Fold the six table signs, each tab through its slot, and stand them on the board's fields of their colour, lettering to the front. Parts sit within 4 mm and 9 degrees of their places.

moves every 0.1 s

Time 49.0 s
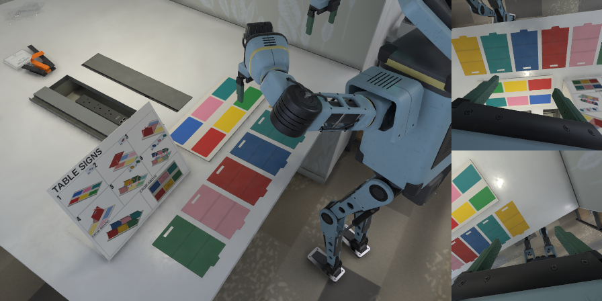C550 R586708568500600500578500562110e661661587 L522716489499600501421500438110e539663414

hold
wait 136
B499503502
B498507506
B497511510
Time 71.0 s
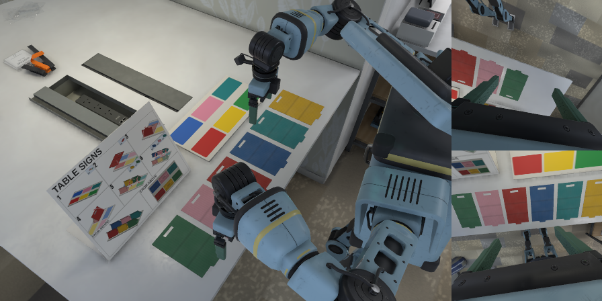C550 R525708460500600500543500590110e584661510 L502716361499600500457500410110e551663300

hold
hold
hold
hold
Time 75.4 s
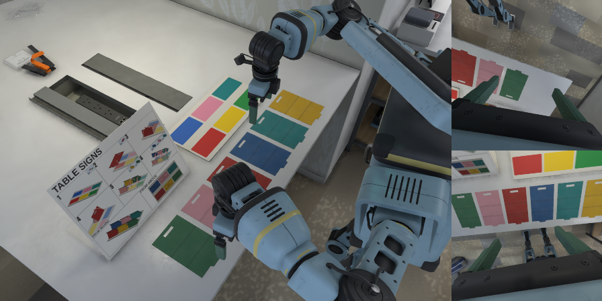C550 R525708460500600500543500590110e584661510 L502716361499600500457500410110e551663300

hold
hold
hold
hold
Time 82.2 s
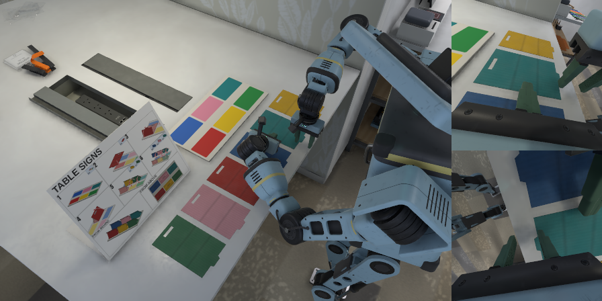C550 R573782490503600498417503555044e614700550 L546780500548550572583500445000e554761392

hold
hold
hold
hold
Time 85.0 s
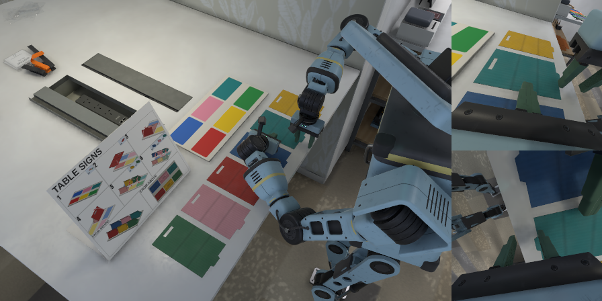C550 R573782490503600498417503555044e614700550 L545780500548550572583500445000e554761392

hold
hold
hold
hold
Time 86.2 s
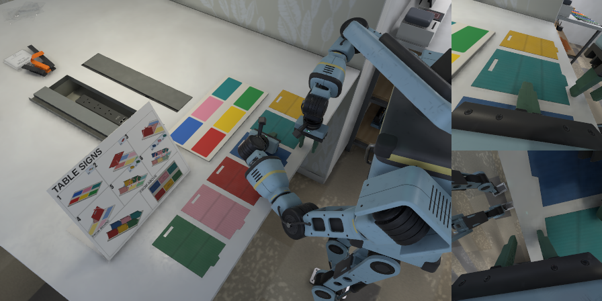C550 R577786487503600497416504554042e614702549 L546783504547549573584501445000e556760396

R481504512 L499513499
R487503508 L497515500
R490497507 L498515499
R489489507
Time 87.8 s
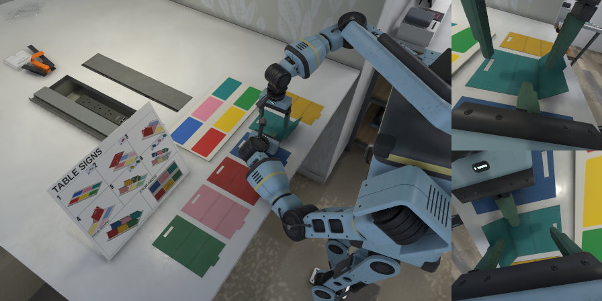C550 R544775513503600498415503553100e609696547 L547783504547547575584501446000e556761395

R476529523e486514491 L506518493
R486530512
R494523505
R500514501
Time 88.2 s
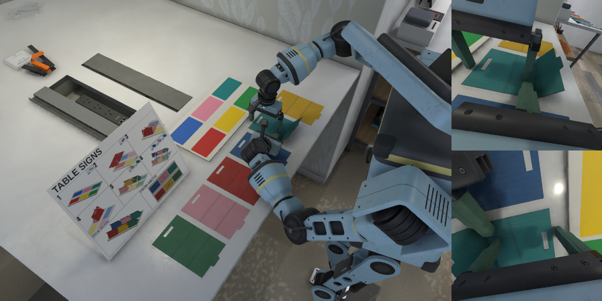C550 R539786517503600498415504553110e604702544 L548783503547546575585501447000e558763393

R508506495
R516504490
R514503492
R509502494 L501518496
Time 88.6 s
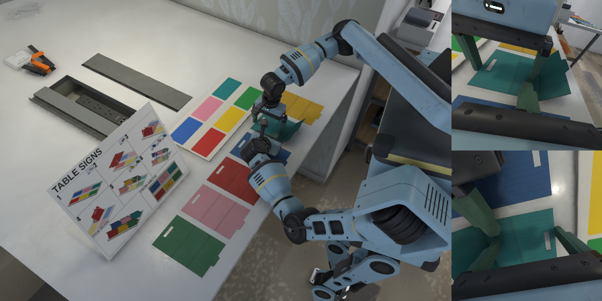C550 R542786515501600499416501554110e606702546 L548783503547546575585501447000e557762393

R506495496
R506486495
R509472493497499495500
R515463489494499492500e504481503
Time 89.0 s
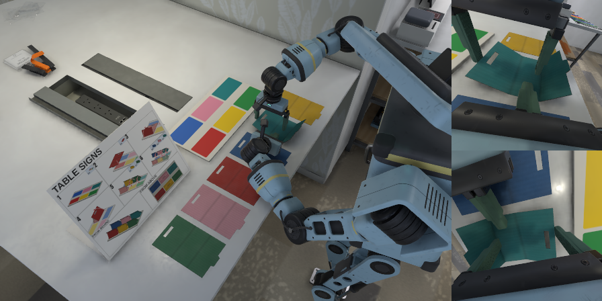C550 R544777514505600497416505554110e607699546 L548783503547546575585501447000e558763393

R521465485494499492500
R525474484496499494500 L501517497
R524493489498502497500 L501514497
R518509496500504499500 L500512497
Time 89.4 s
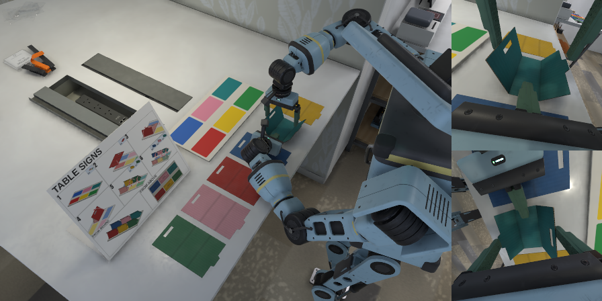C550 R553769509510599493417512554110e612693549 L548783503547547575585501447000e558763393

R510511500500503500500 L500511498
hold
hold
R500501500
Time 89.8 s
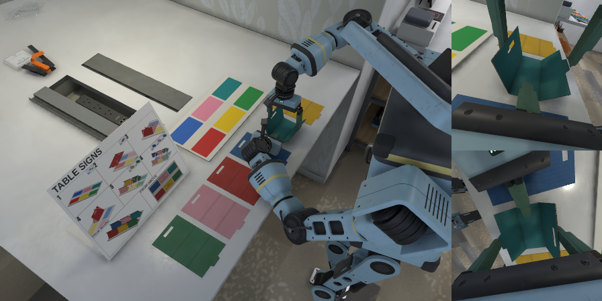C550 R555771508510599493418512556110e614695550 L548783503546548575585501447000e557763393

L500511498
hold
hold
hold
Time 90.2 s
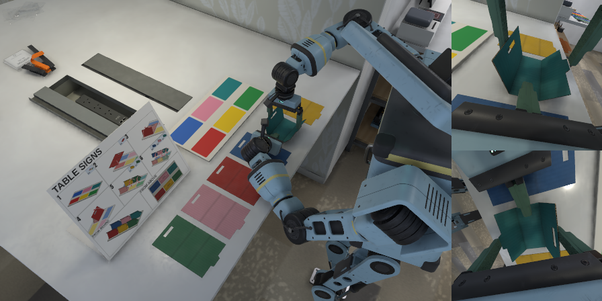C550 R555772508510599493418512556110e614695550 L548783503546548575585501447000e557762393

hold
hold
hold
hold
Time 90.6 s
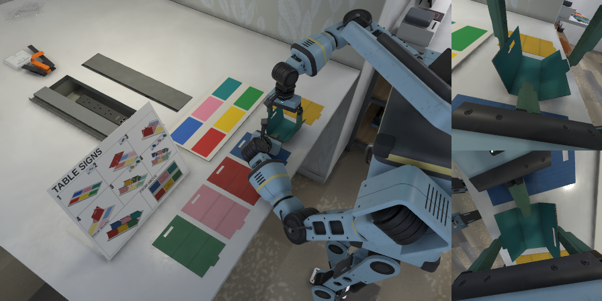C550 R555772508510599493418512556110e614695550 L548783503546548575585501447000e557762393

hold
hold
hold
hold
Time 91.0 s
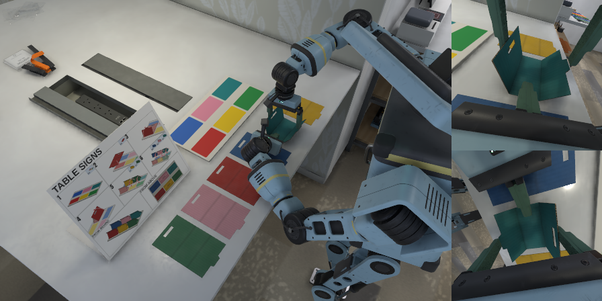C550 R555772508510599493418512556110e614695550 L548783503546548575585501447000e557762393

hold
hold
hold
hold
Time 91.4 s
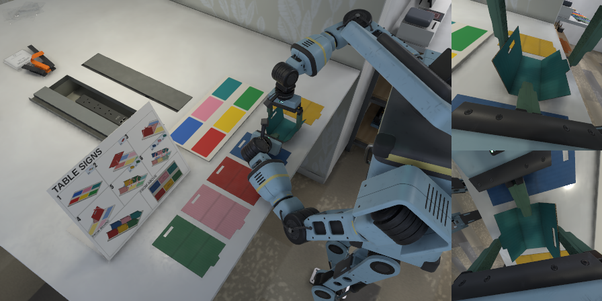C550 R555772508510599493418512556110e614695550 L548783503546548575585501447000e557762393

hold
hold
hold
hold
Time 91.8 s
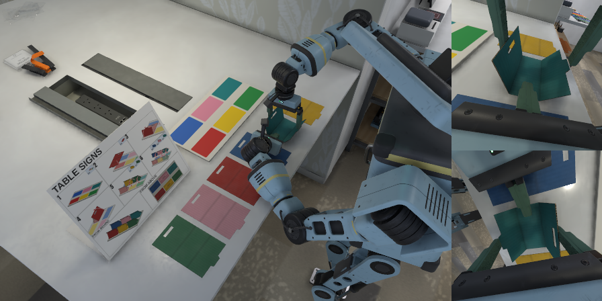C550 R555772508510599493418512556110e614695550 L548783503546548575585501447000e557762393

hold
hold
hold
hold
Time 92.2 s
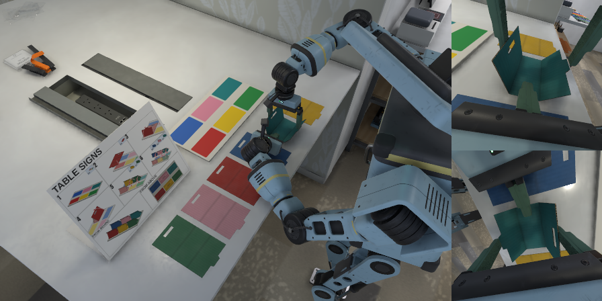C550 R555772508510599493418512556110e614695550 L548783503546548575585501447000e557762393

hold
hold
hold
hold
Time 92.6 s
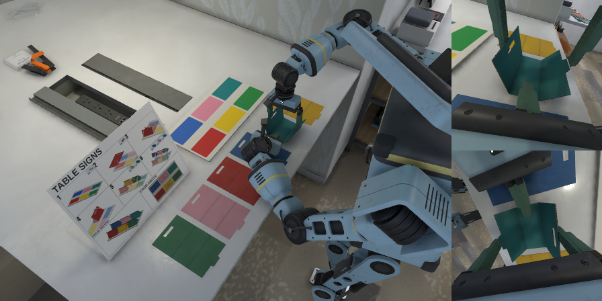C550 R555772508510599493418512556110e614695550 L548783503546548575585501447000e557762393

hold
hold
hold
hold
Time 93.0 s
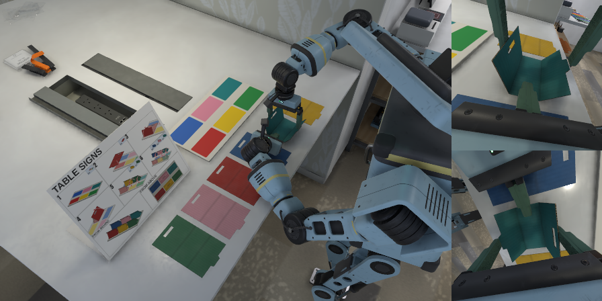C550 R555772508510599493418512556110e614695550 L548783503546548575585501447000e557762393

R515504503499500499500 L499511496497502501500
R530508506 L499511495497504500500
R533512511503500503500e530500513
R526513515507500508460
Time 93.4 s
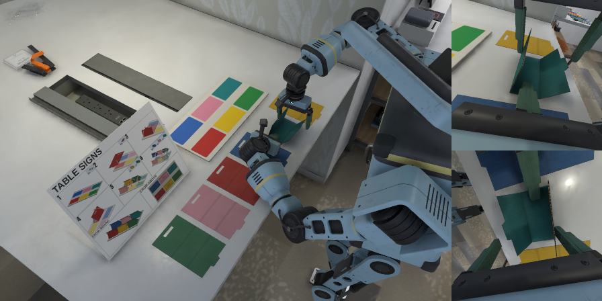C550 R566775512507600496418508556110e622695554 L548783502549548573583500444000e556762394

R508509515509500512460
R491505514510501514460
R482502513510501515460
R482501512510500515460
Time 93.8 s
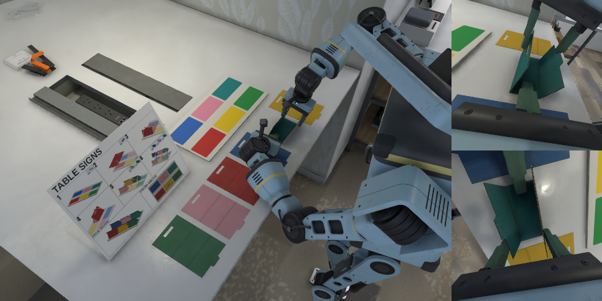C550 R563777517485598510419482556060e629696556 L548783502549548573583500444000e556762394

R490501508511500515461
R497501503511500515500
R499500501511500515500
R499500500510500515500e502507500
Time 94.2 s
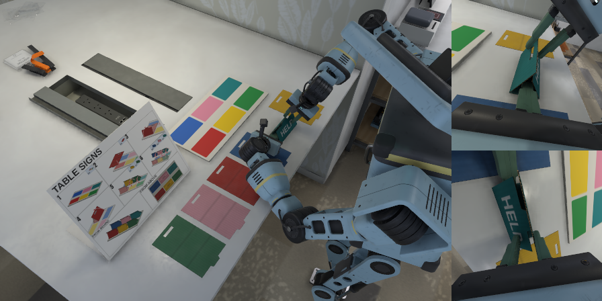C550 R562777518463590525426455551028e631699556 L548783502549548573583500444000e556762394

R500501500506500510500
R500501500
R500501500501500500500
R501501500501500499489
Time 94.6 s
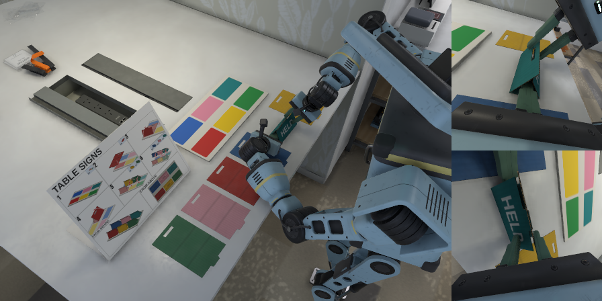C550 R562777518458586529429449549028e631700556 L548783502549548573583500444000e556762394

R501500500
hold
R500499500
hold
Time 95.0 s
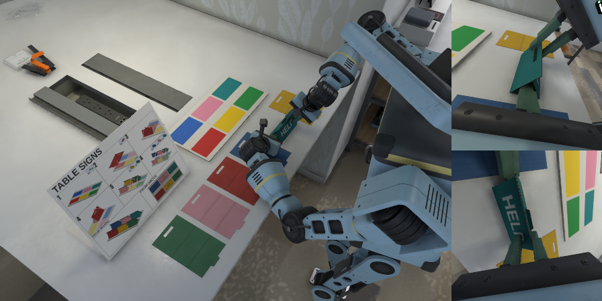C550 R562777518459587529429450549021e631700556 L548783502549548573583500444000e556762394

hold
R499500500500500501506
hold
hold
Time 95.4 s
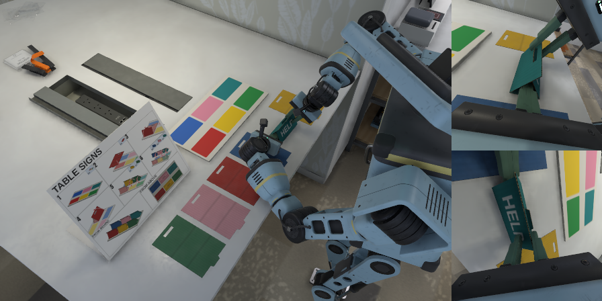C550 R562777518459587529429450549020e631700556 L548783502549548573583500444000e556762394

R499496501500499501510
R498492501500499501493 L500509497
R498489501 L498504494497500501500
R500491501 L496499492
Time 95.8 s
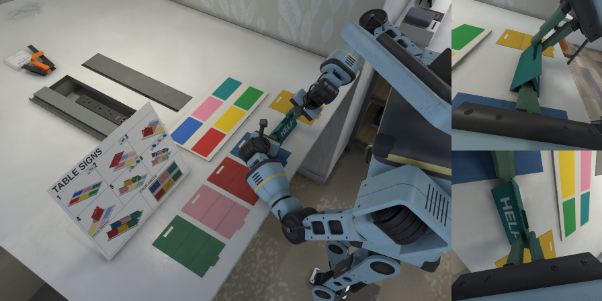C550 R562774518458586528429449549013e632698557 L547783501549549572583500444000e556762393

R500495501 L496498494
L499498498
hold
R500501500500500500487
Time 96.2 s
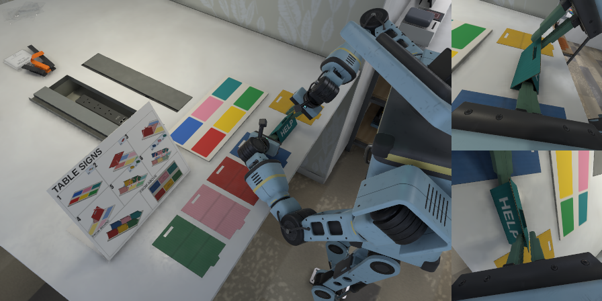C550 R562772518458586529429449549011e633698557 L547782500549550572583500444000e555762392

hold
hold
hold
L499500498
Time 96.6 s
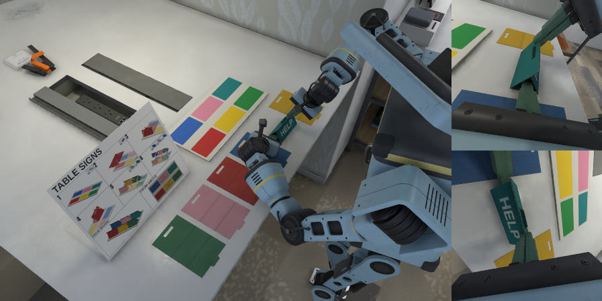C550 R562772518458586529429449549001e633698557 L546782500549550572583500444000e555762392

R500497500 L493498490
R500492500 L487494481
R498483502 L484488475
R495477506 L483484474
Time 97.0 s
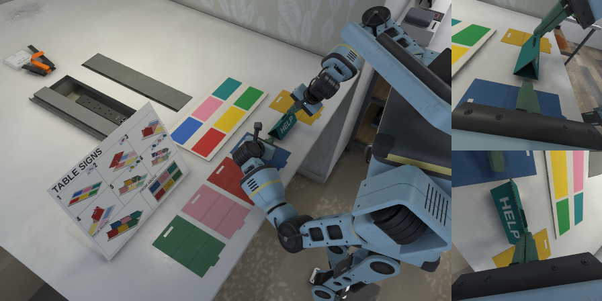C550 R561767519458586529429449549001e634696557 L541778491548550572583500444000e553762387

R486477519 L485489478
R476483532 L488495482
R470492538e501491500 L489499484
R468497540500499500500 L488500484
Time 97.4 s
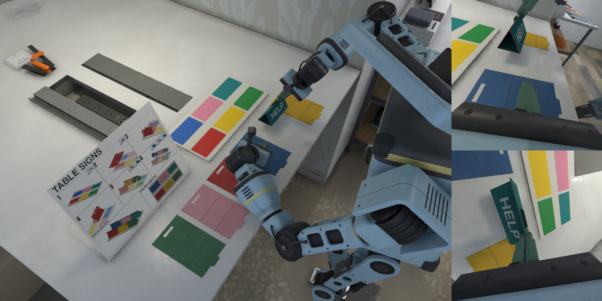C550 R550761533458586529429449549001e636692557 L535776483548550572583500444000e550762380

R469500540 L488500484
R469501540 L489500484500499500500
R469500540 L489499484
R469500540500499500500e483498496 L489500484
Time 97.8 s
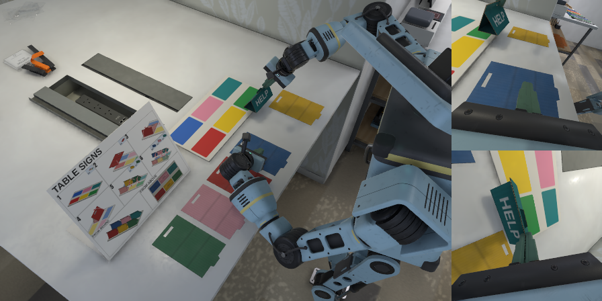C550 R537761550458586528428449548001e632691557 L530775476548550572583500445000e548763375

R469501540 L488500484
R470500538 L489500485
R474499533 L490499486
R480501526500500500500 L493500489
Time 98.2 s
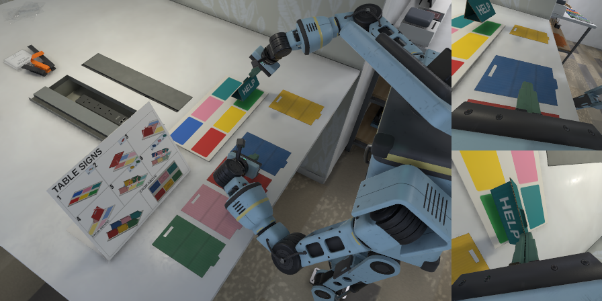C550 R524761566458586528428449548001e623692554 L526775470548550572583500445000e547762371

R489501514
L499500499
hold
hold
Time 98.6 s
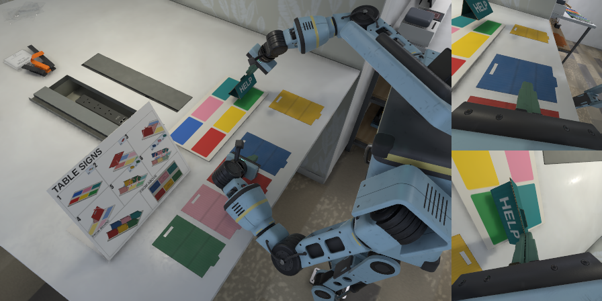C550 R523761568458586528428449547001e620693553 L525775469548550572583500445000e546762370

hold
L500500500
R500501500
hold
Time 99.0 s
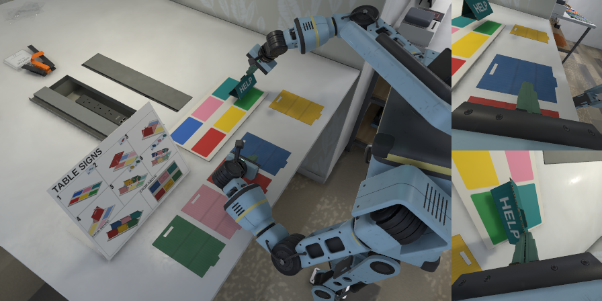C550 R523761568458586528428449547001e620693553 L525775469548550572583500445000e546762370

R500501500
hold
hold
hold
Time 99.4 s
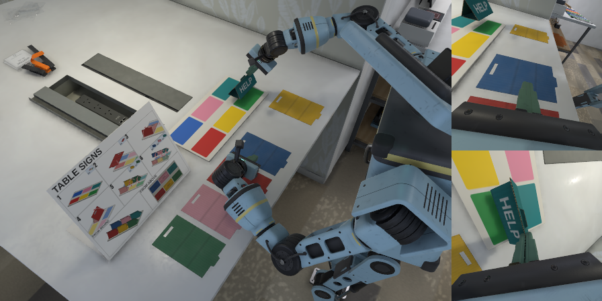C550 R523761568458586528428449547001e620693553 L525775469548550572583500445000e546762370

hold
hold
R488500508
R476501515500499500500
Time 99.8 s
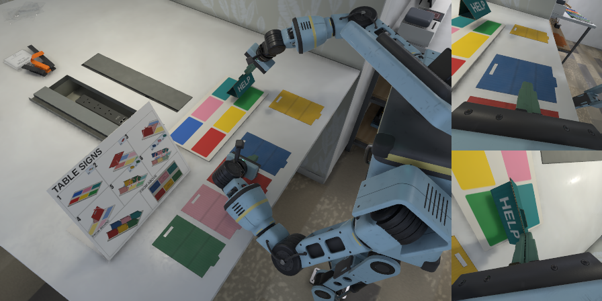C550 R519761570458586528428449547001e619693552 L525775469548550572583500445000e546762370

R469506519
R467511520500499500500
R474517516500499500500
R484521510e476516482
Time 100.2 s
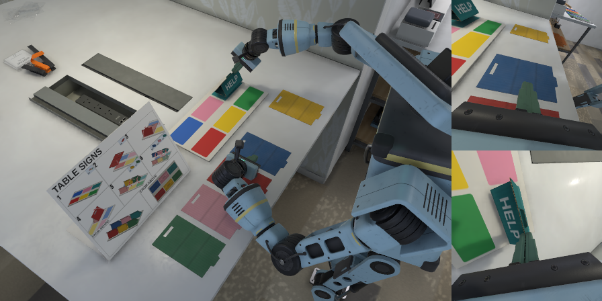C550 R507767578458587527427450547001e604700545 L525775469548550572583500445000e546762370

R493519505e487511489
R497513502500500501533
R500510500
hold
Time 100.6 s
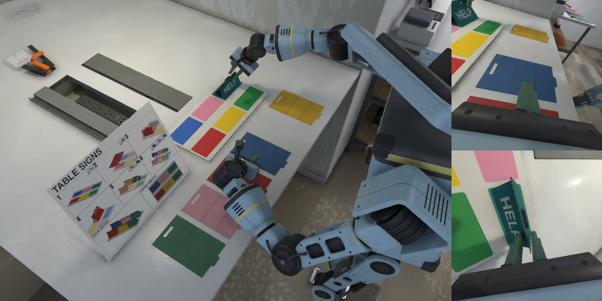C550 R506772578457586527427450546025e601704541 L525775469548550572583500445000e546762370

hold
hold
hold
hold
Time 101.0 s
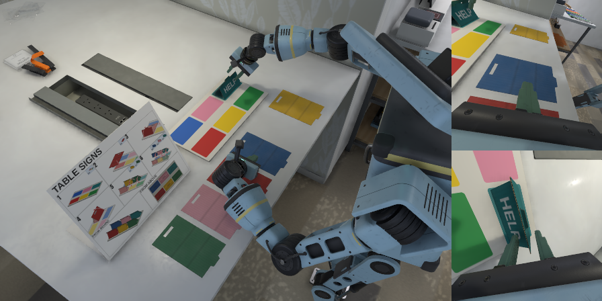C550 R506772578457586527427449546034e601704541 L525775469548550572583500445000e546762370

hold
hold
hold
hold
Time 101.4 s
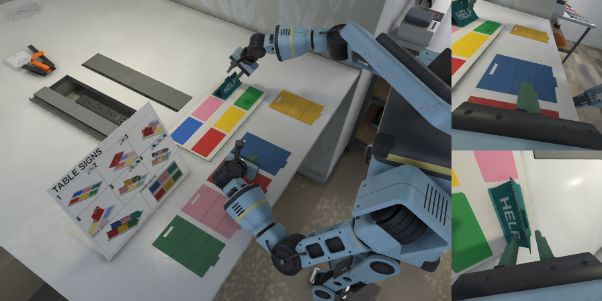C550 R506772578457586527427449546034e601704542 L525775469548550572583500445000e546762370

hold
hold
hold
hold
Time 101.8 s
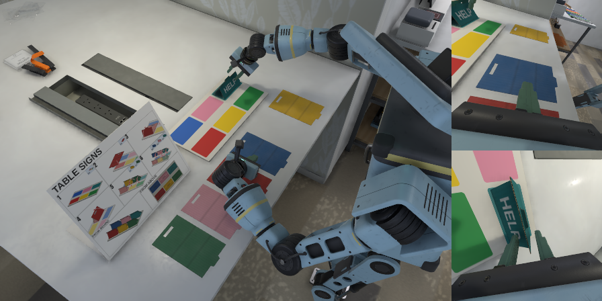C550 R506772578457586527427449546034e601704542 L525775469548550572583500445000e546762370

hold
hold
hold
hold
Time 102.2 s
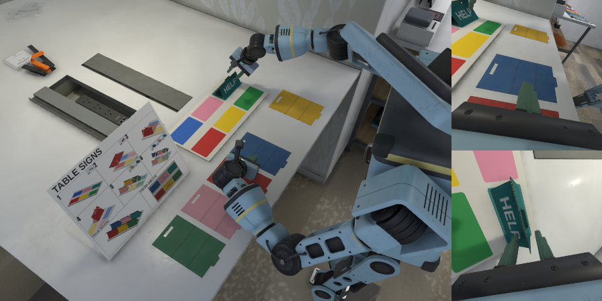C550 R506772578457586527427449546034e601704542 L525775469548550572583500445000e546762370

hold
hold
hold
hold
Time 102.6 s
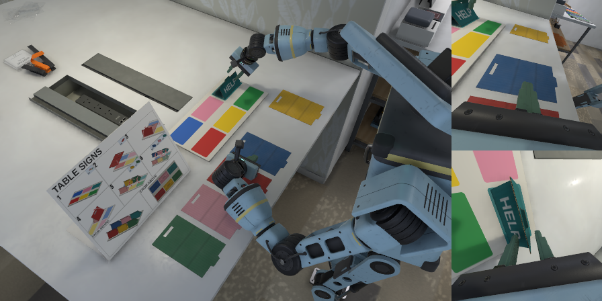C550 R506772578457586527427449546034e601704542 L525775469548550572583500445000e546762370

hold
hold
hold
hold
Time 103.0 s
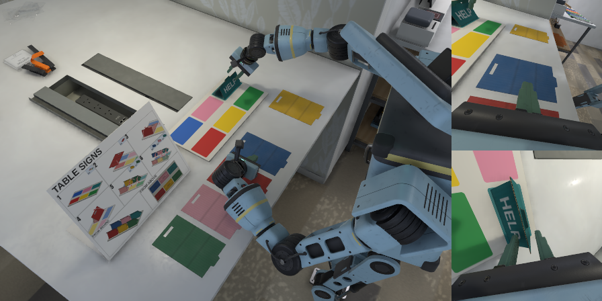C550 R506772578457586527427449546034e601704542 L525775469548550572583500445000e546762370

hold
hold
hold
hold
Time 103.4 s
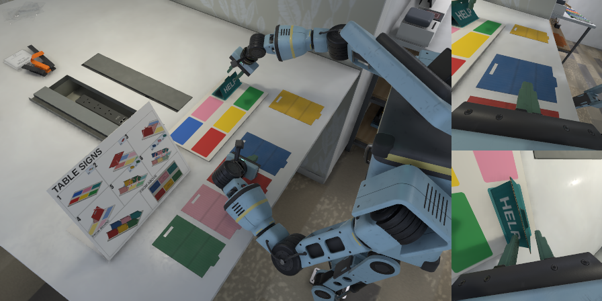C550 R506772578457586527427449546034e601704542 L525775469548550572583500445000e546762370

hold
hold
hold
hold
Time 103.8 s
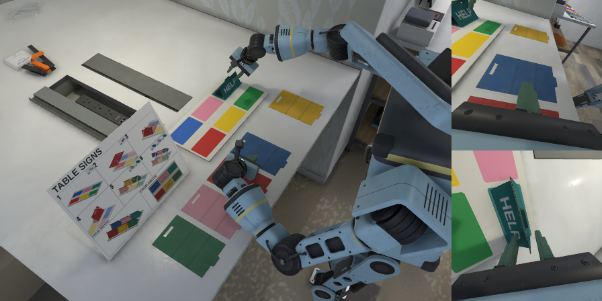C550 R506772578457586527427449546034e601704542 L525775469548550572583500445000e546762370

hold
hold
hold
hold
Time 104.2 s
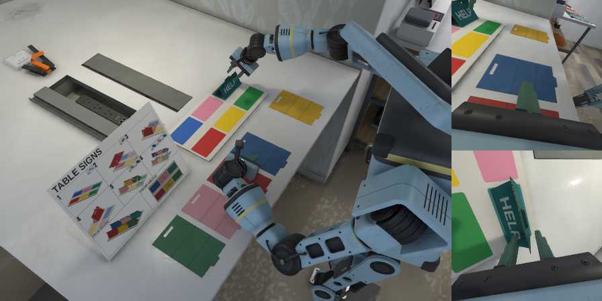C550 R506772578457586527427449546034e601704542 L525775469548550572583500445000e546762370

hold
hold
hold
hold
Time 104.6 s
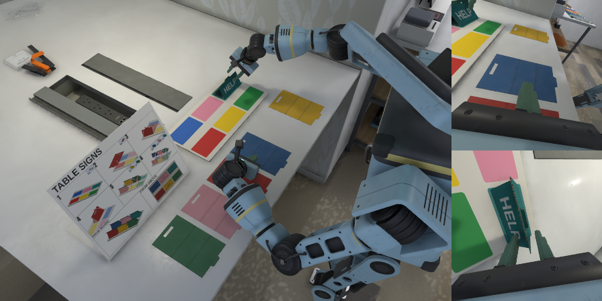C550 R506772578457586527427449546034e601704542 L525775469548550572583500445000e546762370

hold
hold
hold
hold
